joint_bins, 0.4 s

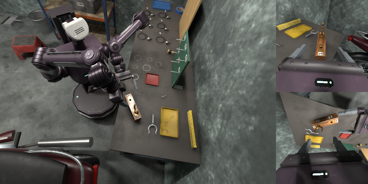R joints 152 -2 -132 50 -61 79 94, 550 19 247, 18 38 -91, -90 44 0, 76. L joints -17 134 62 144 -59 -18 -5, 464 101 106, 90 -22 -38, -23 -97 0, 110. Torso joints 385. Camera 797 -150 836, -34 36 -87, 60 80 9

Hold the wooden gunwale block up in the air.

127 128 128 128 128 128 128 176 122 130 123 127 132 119 126 255 128
